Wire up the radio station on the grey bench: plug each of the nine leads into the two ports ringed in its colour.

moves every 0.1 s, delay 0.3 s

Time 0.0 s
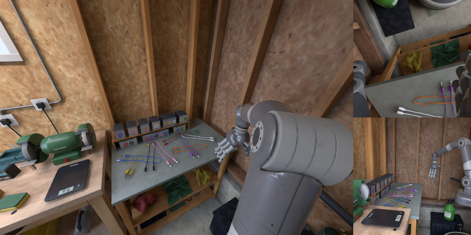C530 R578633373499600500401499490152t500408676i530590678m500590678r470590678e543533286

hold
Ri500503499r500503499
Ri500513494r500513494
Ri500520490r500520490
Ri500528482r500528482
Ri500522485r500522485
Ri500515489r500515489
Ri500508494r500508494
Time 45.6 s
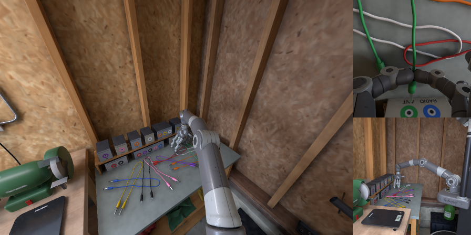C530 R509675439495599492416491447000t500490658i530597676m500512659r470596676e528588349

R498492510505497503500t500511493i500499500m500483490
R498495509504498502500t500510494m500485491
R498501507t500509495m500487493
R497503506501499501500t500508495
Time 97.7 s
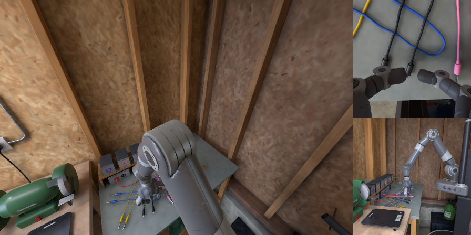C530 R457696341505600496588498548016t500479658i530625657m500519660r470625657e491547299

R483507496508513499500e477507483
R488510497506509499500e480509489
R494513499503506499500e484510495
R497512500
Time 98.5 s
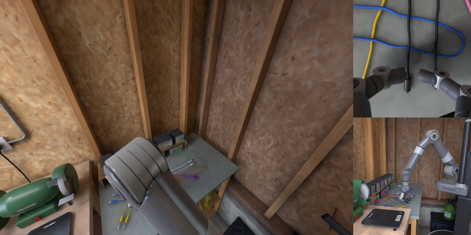C530 R446704339509599512598489516016t500479658i530625657m500519660r470625657e475552289

R500500499
R500504496
R499508492
R499510490
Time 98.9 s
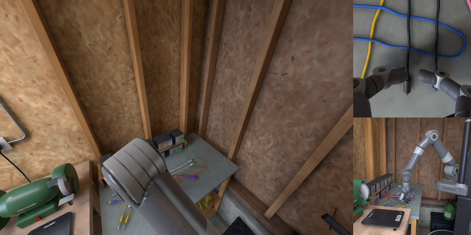C530 R446705339509599513598489516016t500479658i530625657m500519660r470625657e474553289

R500508491
R501505495
hold
hold
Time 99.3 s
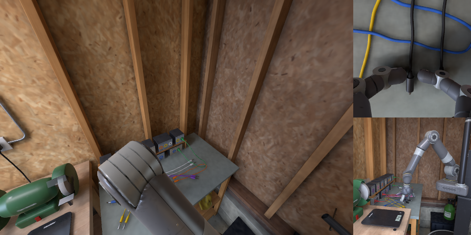C530 R446708336509599513598489516016t500479658i530625657m500519660r470625657e472554288

Rt500503500m500496500
Rt500504500m500495500
Rt500504500m500495500
Rt500504500m500495500
Rt500500499m500497498
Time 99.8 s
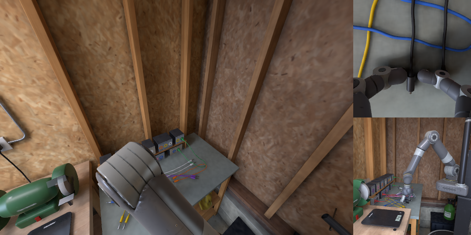C530 R446709335509599513598489516015t500480658i530625657m500518660r470625657e471555288

Rt500505497i500497503m500489494r500495504
Rt500509494i500493506m500483489r500493506
Rt500511494i500492507m500482489r500493506
Ri500492507m500484491r500492506
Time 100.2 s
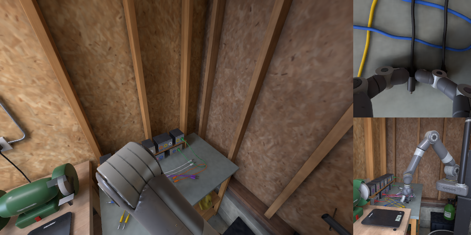C530 R446709335509599513598489516008t500483658i530625657m500515661r470625657e471555288

Rt500506498i500492506m500490495r500492506
R500498500t500507498i500492506m500489495r500492506
R500492500t500507497i500493505m500488494r500492505
R500485501500498500500t500508496i500494504m500487493r500492505
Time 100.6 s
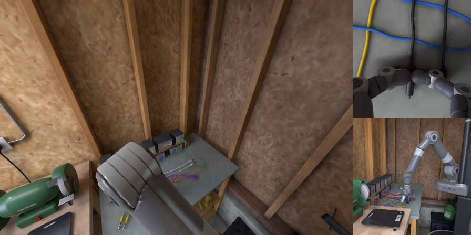C530 R446709335509599513598489516000t500486655i530617664m500509657r470617663e471555288

R503483504499493500500t500509496i500497502m500486492r500492505
R505485507499487499500i500498501r500492505
R506490510499484499500t500510495i500498501m500484491
R506495510499482499500t500511494m500482489r500496502
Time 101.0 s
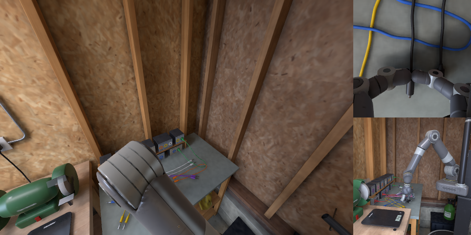C530 R446706335509599513598489517000t500487656i530609670m500509659r470607670e473553287

R507497510499482499500t500512493i500497502m500481488
R507497511500482498500i500497502
R507497511500482498500r500499500
R507497510499482499500i500499500r500498500
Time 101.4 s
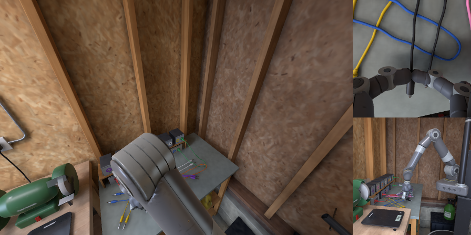C530 R449701339507599513591489540000t500487657i530605672m500509659r470600675e479549290

R507497509500484499500
R505498507500487499500r500497501
R502498504500492499500i500497501
R501499502500498500500
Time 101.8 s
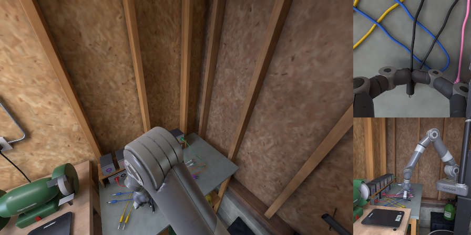C530 R452700344505599514576487564000t500487657i530603673m500509660r470598675e484548294

Ri500495502
Ri500495502
R501500501500499500500
R504500506500491499500
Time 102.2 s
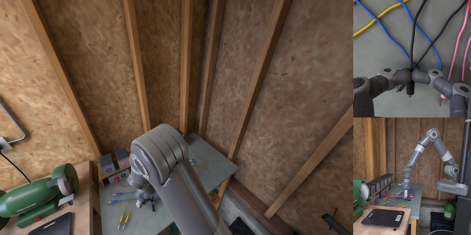C530 R453699346504599515567486573000t500487657i530601673m500509660r470595676e486548296

R507499511500482498500
R510499515500476498500
R511499516500473498500
R511499516501472498500
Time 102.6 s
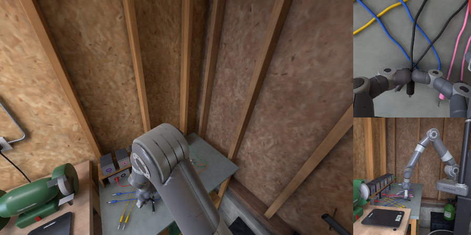C530 R454699347504599515562486577000t500487657i530596676m500509660r470595676e487548297

R511499517501472498500
R511499517501473498500
R512499517501473499500
R512500517501472499500
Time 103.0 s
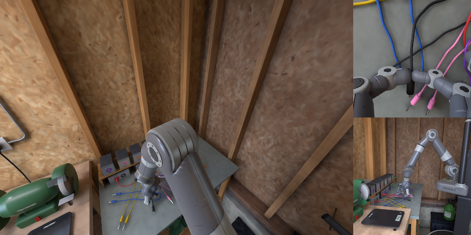C530 R457699353501599516532484594000t500487657i530596676m500509660r470595676e493547303

R512500517502472498500
R511499517502472499500
R511499516502473499500
R512499517502473499500
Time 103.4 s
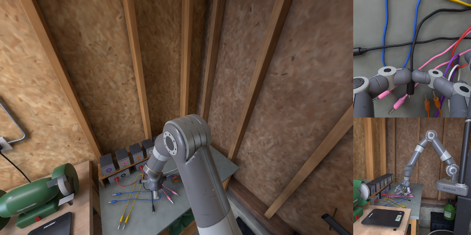C530 R463699360496598517489482598000t500487657i530596676m500509660r470595676e503548310

R511499516502472500500e534506518
R512499517502472500500e537508518
R512499517503472500500e537510517
R511500516502472500500e538512517
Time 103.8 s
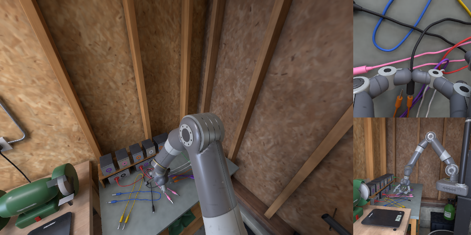C530 R468698369490598517444480580000t500487657i530596676m500509660r470595676e514549317

R511499517502473501500e539515517
R511499518502473501500e541517516
R508497518502472501500e539521516
R492491520500470502500e532527519
